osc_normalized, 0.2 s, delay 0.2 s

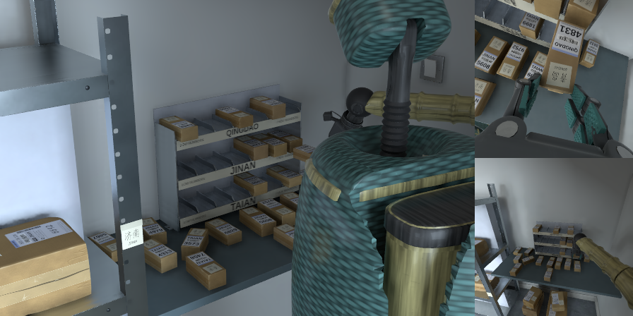R 820 -395 194, 45 11 -89, 24 -97 0, 55. Base. Camera -758 665 910, 85 -40 -35, -43 -90 -1

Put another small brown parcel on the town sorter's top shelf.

[-0.046, 0.263, 0.114, -0.003, 0.000, -0.020, 0.19, 0.000, 0.000, 0.000]
